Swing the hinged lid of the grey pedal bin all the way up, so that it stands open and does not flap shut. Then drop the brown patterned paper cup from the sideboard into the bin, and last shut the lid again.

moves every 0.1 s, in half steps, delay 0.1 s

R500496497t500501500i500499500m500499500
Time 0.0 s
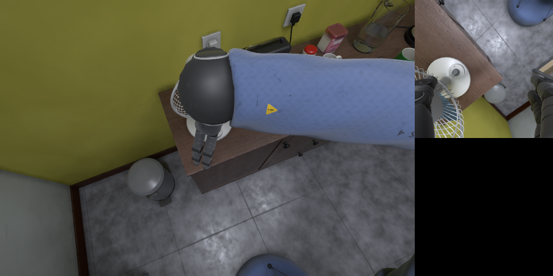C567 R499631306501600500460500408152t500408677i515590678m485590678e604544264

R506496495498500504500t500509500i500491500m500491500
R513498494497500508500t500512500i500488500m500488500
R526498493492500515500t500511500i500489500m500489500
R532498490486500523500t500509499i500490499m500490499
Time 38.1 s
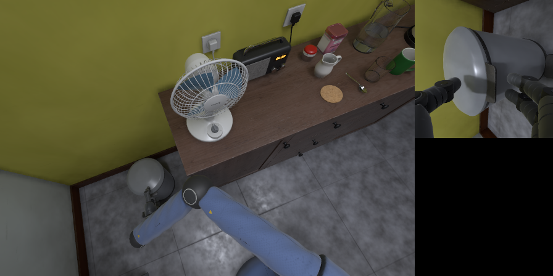C567 R400811284474563573521577440085t500445677i515553678m485553678e484680272

R519436459486500494500t500472500i500525500m500528500e510456520
R512412478481500490500t500479500i500520499m500517500e522432537
R506400486477502489500t500490500i500512499m500512499e530424545
R503400492478502488500t500496499
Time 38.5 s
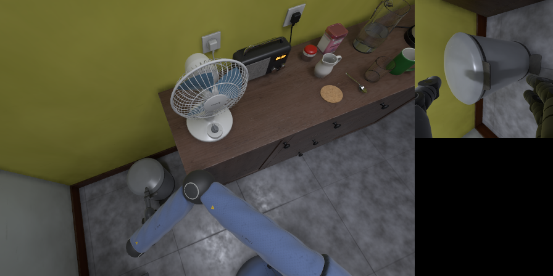C567 R404800275477571567524571433152t500412677i515585679m485586679e486671276

R503408492479500489500t500499500e519408521
R503430494483500491500m500501500e506408503
R502450496489500494500e503430497
R500476497e499470496
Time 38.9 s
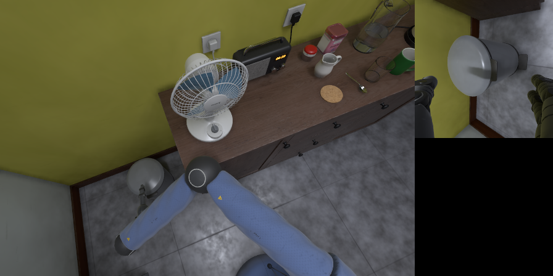C567 R405781273483582555529557424152t500408677i515591678m485591678e491649281

Re496494496
R500496500499502499500
R501494499
R501494499500500500500
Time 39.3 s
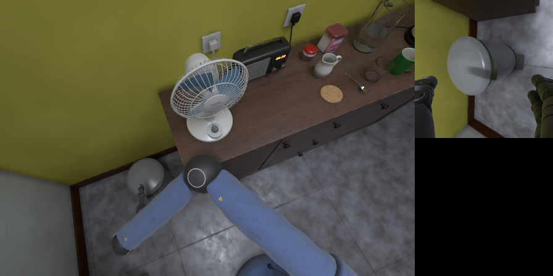C567 R405779273484583553529556422152t500408677i515591678m485591678e491647281

R500496497
hold
hold
hold
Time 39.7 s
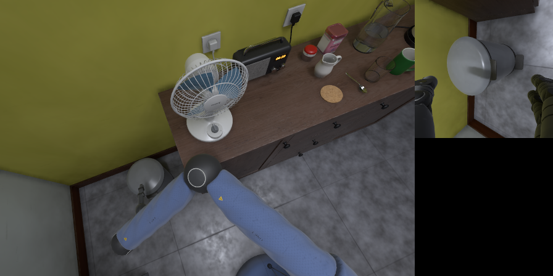C567 R405779273484583553529556422152t500408677i515591678m485591678e491647281

hold
hold
hold
hold
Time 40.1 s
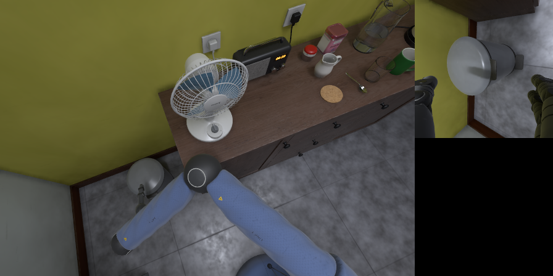C567 R405779273484583553529556422152t500408677i515591678m485591678e491647281

done
